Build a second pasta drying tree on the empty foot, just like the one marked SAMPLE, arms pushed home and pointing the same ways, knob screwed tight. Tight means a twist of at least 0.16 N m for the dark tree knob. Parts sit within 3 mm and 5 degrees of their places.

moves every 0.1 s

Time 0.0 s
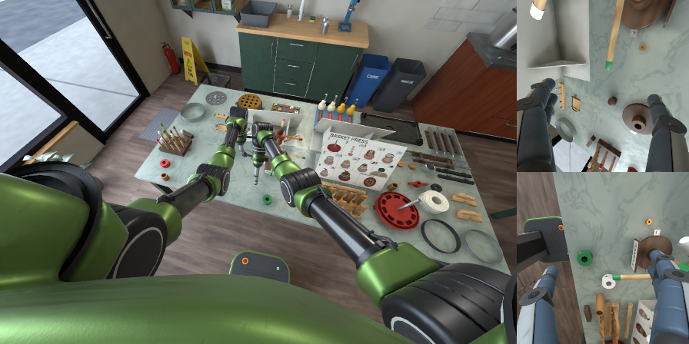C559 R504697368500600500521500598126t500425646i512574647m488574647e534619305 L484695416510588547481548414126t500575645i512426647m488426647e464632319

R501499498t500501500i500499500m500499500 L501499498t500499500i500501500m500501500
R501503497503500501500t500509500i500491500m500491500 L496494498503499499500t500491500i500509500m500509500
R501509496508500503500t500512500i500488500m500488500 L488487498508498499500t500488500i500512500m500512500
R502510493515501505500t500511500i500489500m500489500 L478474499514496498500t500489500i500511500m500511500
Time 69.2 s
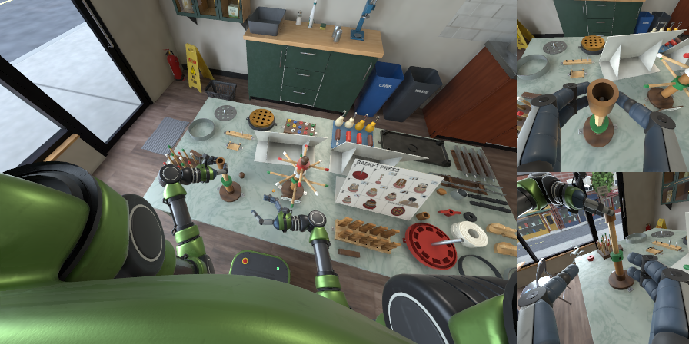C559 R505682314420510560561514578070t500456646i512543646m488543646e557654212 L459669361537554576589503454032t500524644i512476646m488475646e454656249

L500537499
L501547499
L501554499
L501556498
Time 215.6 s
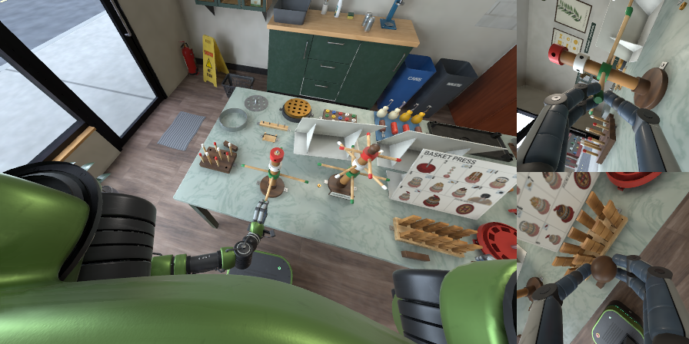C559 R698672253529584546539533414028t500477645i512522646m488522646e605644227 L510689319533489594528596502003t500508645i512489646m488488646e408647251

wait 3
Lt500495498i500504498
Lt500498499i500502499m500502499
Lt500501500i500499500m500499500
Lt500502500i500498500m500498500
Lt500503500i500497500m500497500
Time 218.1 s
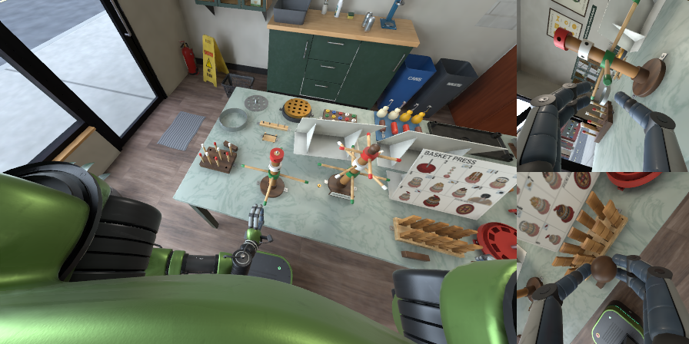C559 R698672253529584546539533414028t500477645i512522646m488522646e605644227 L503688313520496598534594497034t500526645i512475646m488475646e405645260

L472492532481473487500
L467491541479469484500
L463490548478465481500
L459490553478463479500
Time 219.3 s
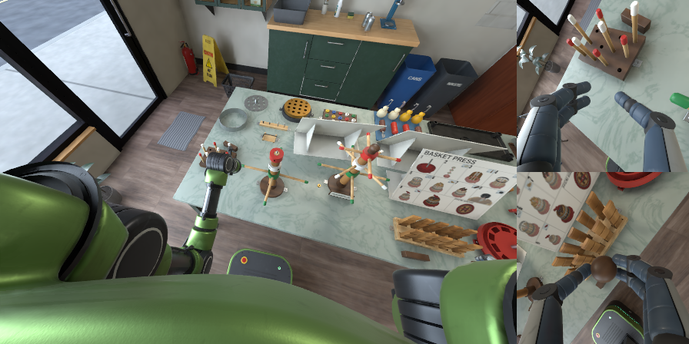C559 R698672253529584546539533414028t500477645i512522646m488522646e604644227 L458682368460582541592537517034t500526645i512475646m488475646e449657257

L438491562478473468500
L440493559479474468500
L444495553480477470500
L453502542484481474500
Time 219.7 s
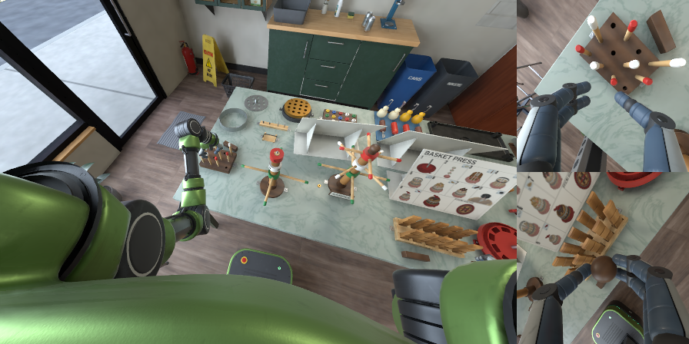C559 R698672252529584546539533414028t500477645i512522646m488522646e605644226 L440681387486599509592510538034t500526645i512475646m488475646e445651290

L464509531488485480500
L478517517493491487500
L489522508
L497523501
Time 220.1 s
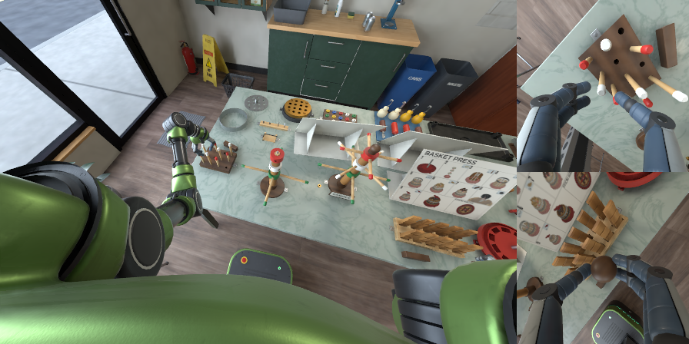C559 R698672252529584546539533414028t500477645i512522646m488522646e605644226 L433687393500600499588500547034t500526645i512475646m488475646e438645303

L499520499
L500514499
hold
hold
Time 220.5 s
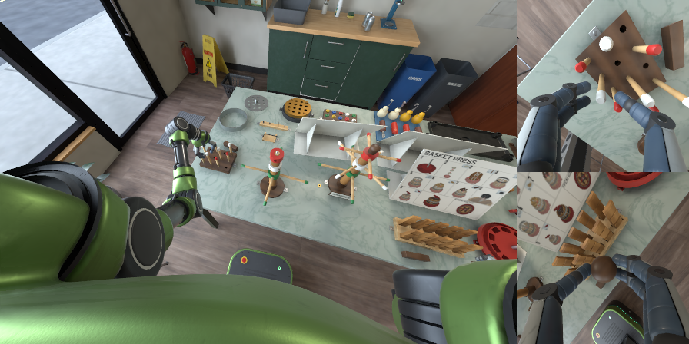C559 R698672252529584546539533414028t500477645i512522646m488522646e605644226 L433692394500600500588500547034t500526645i512475646m488475646e438645302

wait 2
Lt500498500i500503500m500503500
Lt500496500i500505500m500504500
Lm500504500
Lt500496500i500505500m500504500
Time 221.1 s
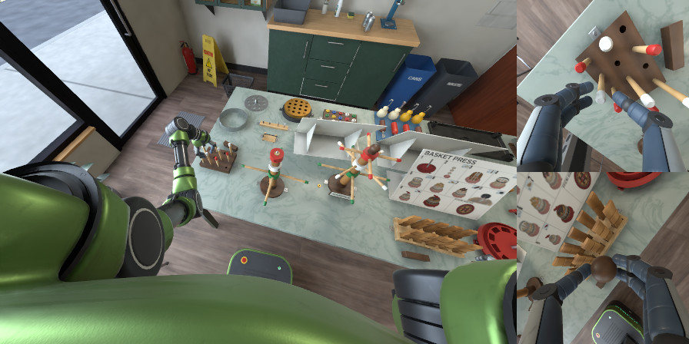C559 R698672252529584546539533414028t500477645i512522646m488522646e605644226 L433692394500600500588500547027t500522645i512479646m488479646e438645302

Lt500496500i500505500m500504500
Lt500496500i500505500m500504500
Lt500496500i500505500m500504500
Lt500496500i500505500m500504500
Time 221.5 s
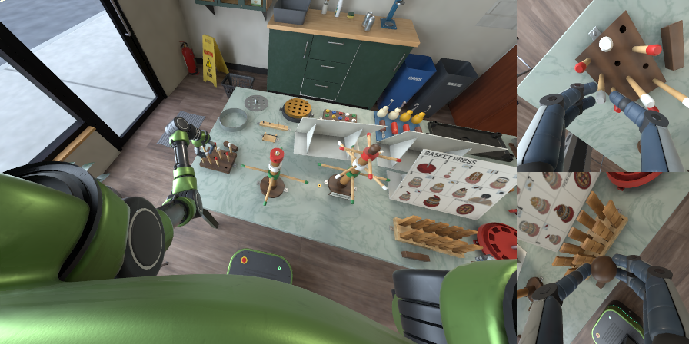C559 R698672252529584546539533414028t500477645i512522646m488522646e605644226 L433692394500600500588500547017t500517645i512485646m488483646e438645302

Lt500496500i500505500m500504500
Lt500496500i500505500m500504500
Lt500496500i500505500m500504500
Lt500496500i500505500m500505500
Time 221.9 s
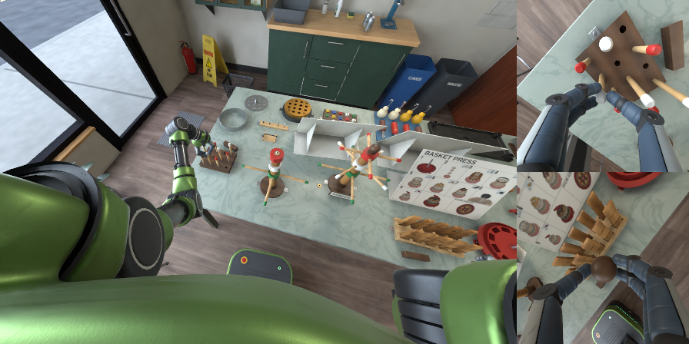C559 R698672252529584546539533414028t500477645i512522646m488522646e605644226 L433692394500600500588500547007t500513645i512491647m488488647e438645302

Lt500496500i500505500m500505500
Lt500499500i500501500m500501500
Lt500497498i500502498m500502498
Lt500494497i500504498m500505498
L499499499t500493497i500505498m500506498
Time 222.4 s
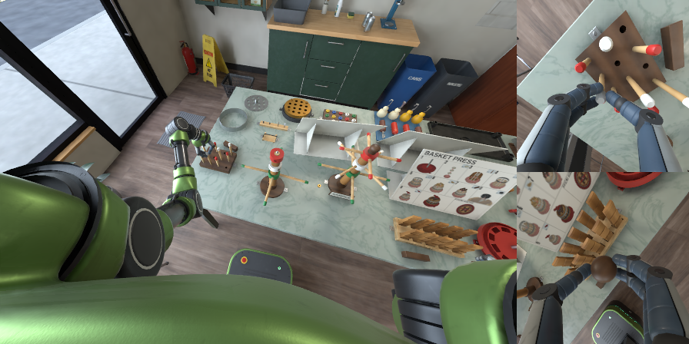C559 R698672252529584546539533414028t500477645i512522646m488522646e605644226 L433692394500600500588500547005t500512645i512492646m488488646e438645302

L498491499m500506498
L498482499
L499472500
L500466500m500507498
